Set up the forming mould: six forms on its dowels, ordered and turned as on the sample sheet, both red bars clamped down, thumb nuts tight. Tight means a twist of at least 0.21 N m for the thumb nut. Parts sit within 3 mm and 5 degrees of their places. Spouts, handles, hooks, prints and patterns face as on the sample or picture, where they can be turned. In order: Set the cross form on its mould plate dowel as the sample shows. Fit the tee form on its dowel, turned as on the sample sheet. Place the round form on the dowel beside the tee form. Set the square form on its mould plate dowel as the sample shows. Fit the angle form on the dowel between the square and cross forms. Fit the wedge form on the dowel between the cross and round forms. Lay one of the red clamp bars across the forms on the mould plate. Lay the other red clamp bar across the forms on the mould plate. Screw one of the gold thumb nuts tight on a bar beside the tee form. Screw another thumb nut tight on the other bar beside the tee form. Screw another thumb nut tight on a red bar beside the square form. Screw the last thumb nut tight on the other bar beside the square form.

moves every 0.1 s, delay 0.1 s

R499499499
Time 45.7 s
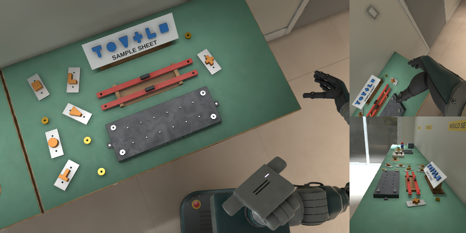C574 R614790365415538537551537577096t515488623i521606624m504606625r487607622l472604602e670827283

Rm500498500
Ri498500500m500481499r500489501l500498501
Ri496500500m500456485r500458494l502476507
Ri495500500m502446462r502437467l506446496
Rm502460457r503451448l507440468
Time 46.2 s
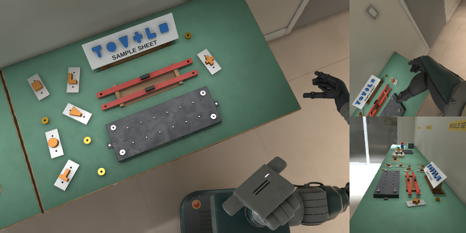C574 R614790365415538537551537577080t515488623i517606624m504560608r488561612l474575609e670826283

Ri498500500m502484470l505463455
Rl501490466
Rm500499494l500500486
Ri500499500m500500496r500501495l500501494
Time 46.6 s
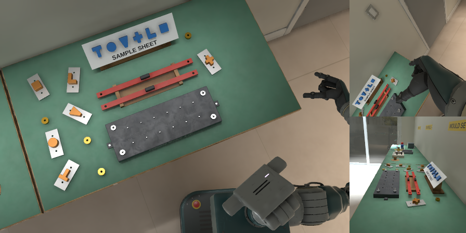C574 R614790365415538537551537577072t515488623i515605624m506544577r490539571l478538563e670826283

R493503503501497499500t500506501i500494501
R485509510501493498500t500511501i500489501
R474516519502488496500t500512501i500486501r500500499
R464522527503483494500t500513500i500488500
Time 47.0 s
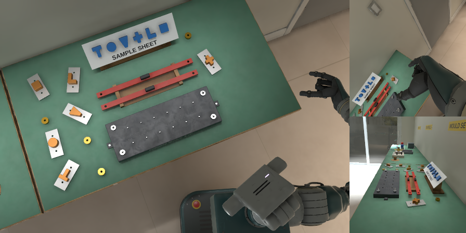C574 R610793367414539532547536581058t515496624i515596625m506544575r490540566l479539560e670826284

R458527533504480493500t500505500i500494500e491501528
R455530535505478493500t500506500i500497500e482508536
R453531536506478494500t500505500i500495500m500500499
R452531535506478494500t500509500i500491500m500500497r500500498l500501498
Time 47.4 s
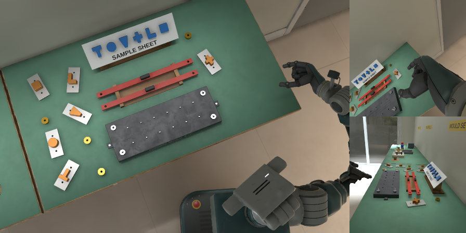C574 R593805380412546509524528593045t515506624i516587625m506544575r490540566l479539560e666826295

R452532535507478494500t500502500i500498500m500499500r499500500l501500500
R452532534507478495500t500498500i500504500m500500501r500500501
R452533534507478496500r500500501l500500501
R452533534507479496500t500498500
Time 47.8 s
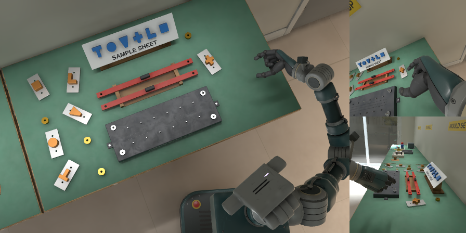C574 R572820395417553483491517598041t515508624i515585625m506544574r490540566l479539560e648832315

R452534534508479496500
R453534534509480497500
R454535533508480498500
R454536531508481498500
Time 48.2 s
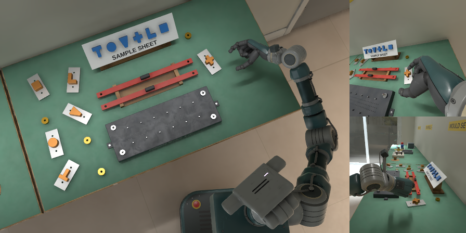C574 R555833407426559468467509594042t515508624i515586625m506544574r490540566l478539560e634832327

R458535528508483498500
R465533523507485499500
R475529515505490500500
R485524507503495500500
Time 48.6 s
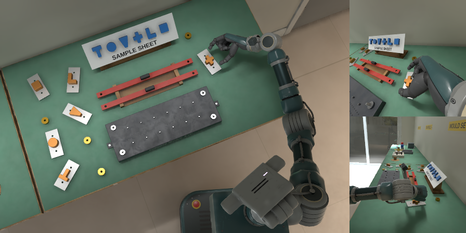C574 R539849418436563457445501583042t515508624i515586625m506544574r490540566l478539560e608823341

R494516502
hold
R499501498500500500500
hold
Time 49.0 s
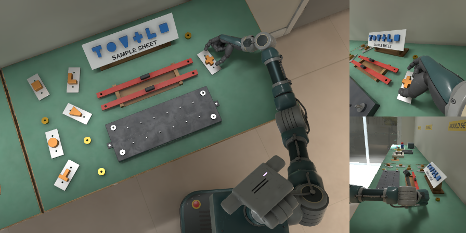C574 R538853419437564457444500583042t515508624i515586625m506544574r490540566l478539560e605823341

Rt500501500i500499500
R499502500t500505500i500494500
R499508501
R498513501500501500500t500504500i500495500
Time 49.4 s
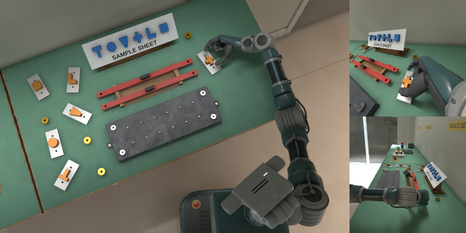C574 R538854419437564456443500582038t515510624i515582625m506544574r490540566l478539560e605822341

R498517500t500503500i500495500
R499517499t500503500i500495500
R500513498t500503500i500495500
R499507498t500504500i500496500
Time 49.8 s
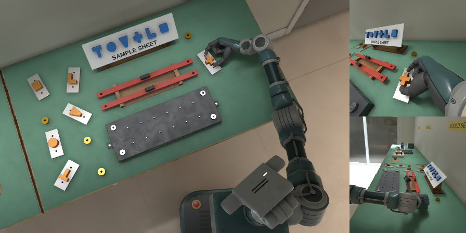C574 R538861419436564457444500583030t515515624i516576625m506544574r490540566l478539560e601822342

R499503498t500504500i500496500
Rt500504500i500496500
Rt500499500i500499500
Rt500506499i500495499m500500499r500500499l501500499
Rt501512498i501489498m500500497r500500497l501500497
Rt501517497i501485497
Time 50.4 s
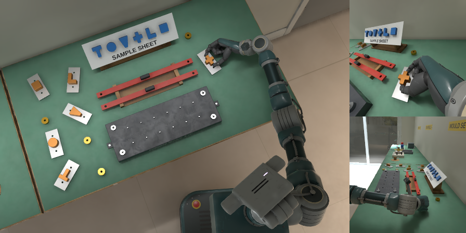C574 R538862419436564457444500583026t515517624i516572625m506544574r490540566l479539559e601822342

Rm500500497r500500497l501500497
Rt501517497i502484496m500500497r500500497
Rm500500497r500500497l500500498
Rm500500497r500500497l500500498
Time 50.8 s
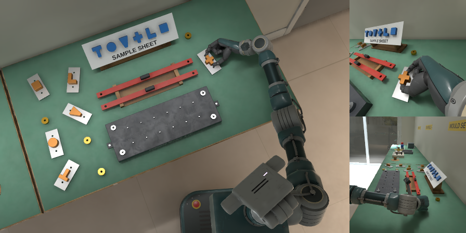C574 R538862419436564457444500583025t515518624i516572625m506544570r490540562l479539556e601822342

R499499497
Rm500500497r500501497l500501498
hold
Rm500500497r500501498l500501498
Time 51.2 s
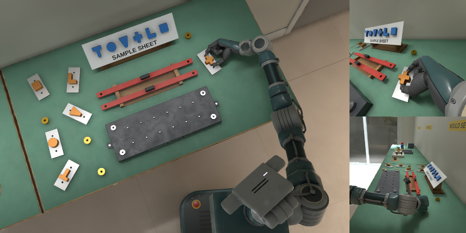C574 R538862419436564457444500583025t515518624i516572625m506544566r490541558l479540553e601823341

hold
R499496497m500501498r499501499l500501499
R498485495
R496473491
R489468481501502499500r500501499
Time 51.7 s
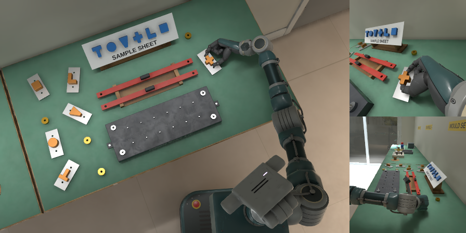C574 R537861419436564457444500583025t514518624i516572625m506545563r490542557l478541551e603824341

R483469470500503499500
R476472459500503500500
R471474452500504500500
R466479445500505500500
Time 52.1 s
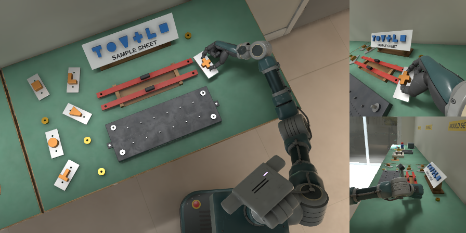C574 R530847406435565460448500585025t514518624i516572625m506545563r490542556l478541551e612835332

R464483442500505501500e509520480
R463487441500504501500
R463491441499505500500
R463496441499505500500
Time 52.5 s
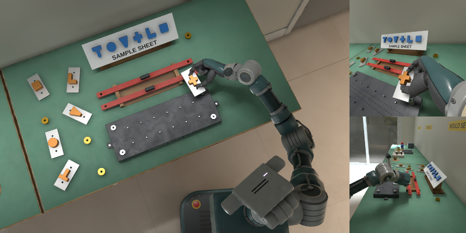C574 R518841385433565464453500588025t514518624i516572625m506545563r490542556l478541551e615841326

R463501441500505500500
R466508446500504500500t503517497i501485497e491515483
R471515454500503500500e493513484
R480521468499502500500e495513483
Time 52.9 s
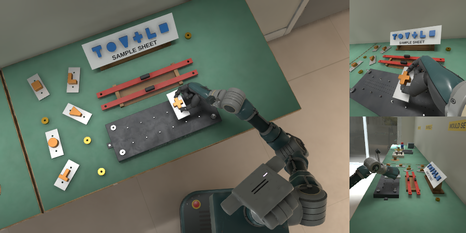C574 R502842359430565469460500592025t515518624i515572625m506545563r490542556l478541551e610850316

R488522482e496512484
R495518493500501500500e500507490
hold
hold
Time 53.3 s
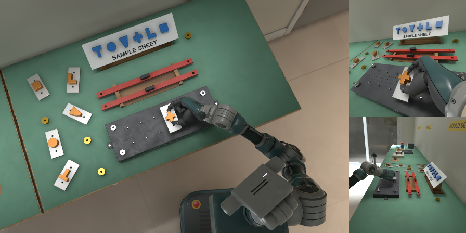C574 R497850353429564471462500592025t515518624i515572625m506545563r490542556l478541551e610854311

hold
hold
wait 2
R499500500
hold
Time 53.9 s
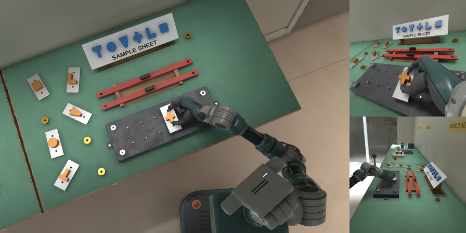C574 R498850353429564471462500592025t515518624i515572625m506545563r490542556l478541551e610854311

hold
hold
R499500499500500502500
R500501498500500504500
R500503497499500505500
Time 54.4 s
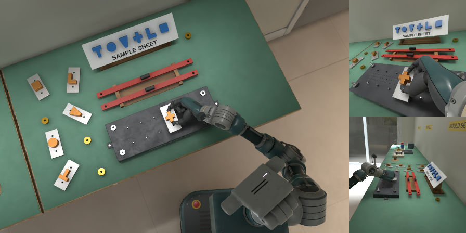C574 R497850353428563470462500592025t515518624i515572625m506545563r490542556l478541551e610854310

R500503498
R499504499
R499505499
R499505499
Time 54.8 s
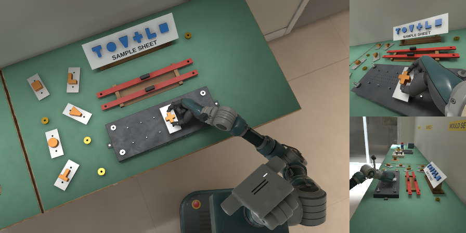C574 R497852353426560470462499592025t515518624i515572625m506545563r490542556l478541551e611855309

R499505499
R499506499
R499506499
R499504499t500516497i502484496
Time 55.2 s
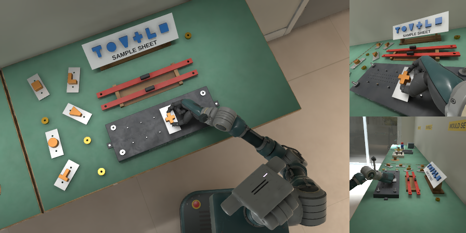C574 R497854352426560470462499592025t516518624i515572625m506545563r490542556l478541551e611855308

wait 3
Rt500508499i501492499
R499499499t501500500i500499500
R499498499t500499500i500501500
R499496499t500499500i500501500
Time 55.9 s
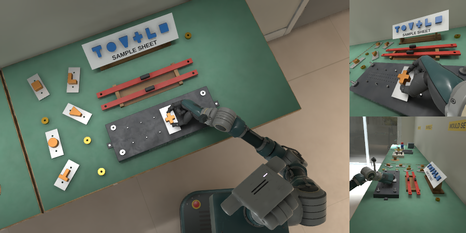C574 R497855352426560470462499592026t515517624i515573626m506545563r490542556l478541551e611856308

R499489499t500498500i500502500
R499480499t500497500i500502500
R499471499t500495500i500507500m500499504r500500503l500499502e499491516
R499466499t500497500m500500506r500499504l501498505e503484524
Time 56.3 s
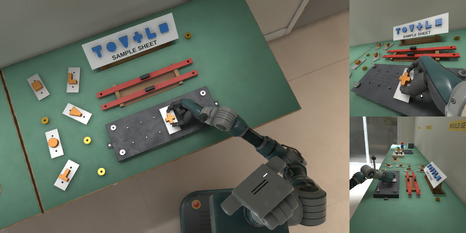C574 R497849352426560470462499592031t515514624i515576626m506545563r490542556l478541551e610854311

R500467499t500499500i500504500m500500506r500497504e503483524
R500473499m500500506r500499505e499488517
R499485498m500499505r500499505l500500502e498495508
Rr500500504l500500502
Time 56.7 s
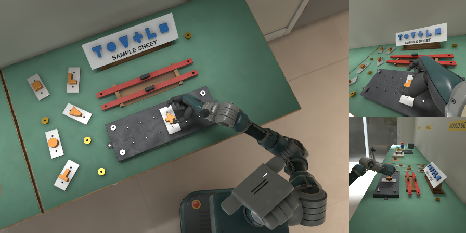C574 R498837353426560470462499592035t515512624i515581626m506544571r490540562l479539556e610849318

hold
R499500499m500500501r500500501l500500502
Rr500500501
B498504500
B496512500
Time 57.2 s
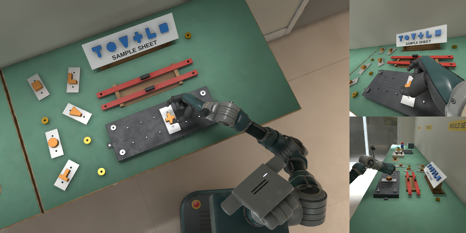C574 R497836352426560470462499592035t515512624i515581626m506544574r490540566l478539559e610849318

B493522500
B489531500
B486539500
B484546500
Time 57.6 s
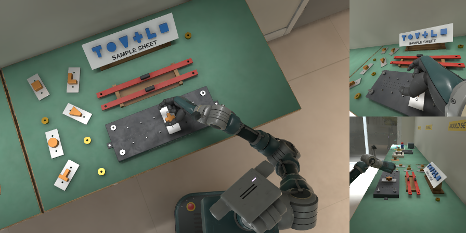C574 R488837349426560470462499592035t515512624i515581626m506544574r490540566l478539559e603849315

B482553500
B480558500
B478563500
B477566500
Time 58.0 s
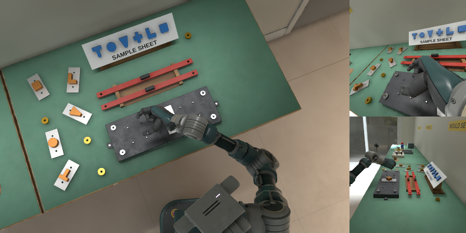C574 R467837339426560470462499592035t515512624i515581626m506544574r490540566l478539559e582849306

B476568500
B475569500
B475569500
B476569500
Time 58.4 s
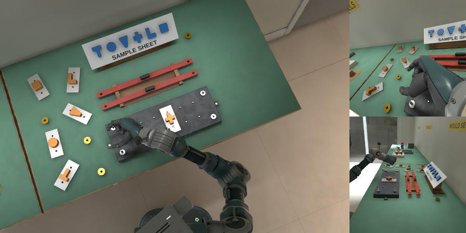C574 R439837327426560470462499592035t515512624i515581626m506544574r490540566l478539559e556849294

B477566500
B479562500
B480557501
B482551501
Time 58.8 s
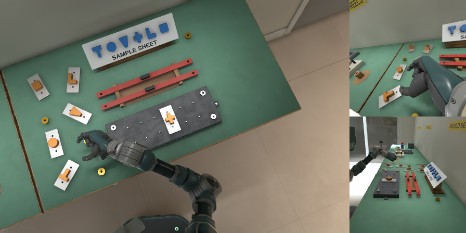C574 R413837315426560470462499592035t515512624i515581626m506544574r490540566l478539559e529849282

B484545500
B487537499
B490529500
B493520500
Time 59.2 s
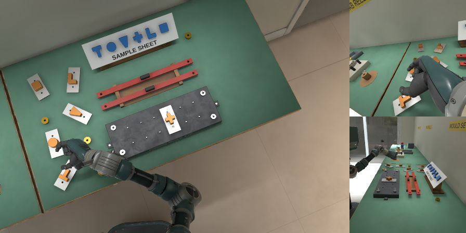C574 R396837308426560470462499592035t515512624i515581626m506544574r490540566l478539559e511849274

B496512500
hold
hold
hold
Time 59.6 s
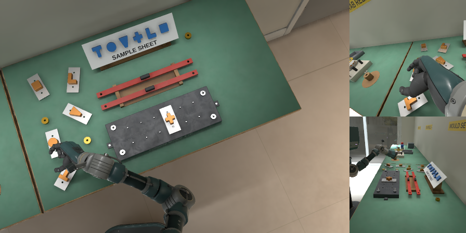C574 R392837306426560470462499592035t515512624i515581626m506544574r490540566l478539559e505849272

hold
hold
hold
R500501498500496500500
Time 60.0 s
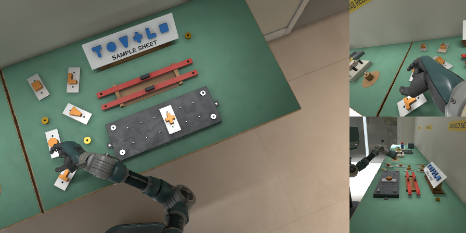C574 R392836306426560470462499592035t515512624i515581626m506544574r490540566l478539559e505849272

R501502496500490499500
R502504495501484498500
R502506494501480498500
R502509492501477499500
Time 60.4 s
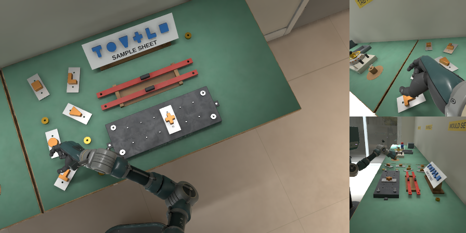C574 R393838304435562456444499583035t515512624i515581626m506544574r490540566l478539559e508844276

R502511492501475499500
R502513491501475498500
R502515491501475498500
R502519492501478499500
